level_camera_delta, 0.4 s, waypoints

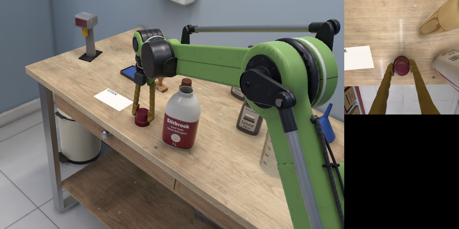R -16 726 968, 0 100 -1, 87 0 -50, 42. Camera 762, 7 59 80, 99 -11 0

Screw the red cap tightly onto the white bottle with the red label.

R513361482500474500490
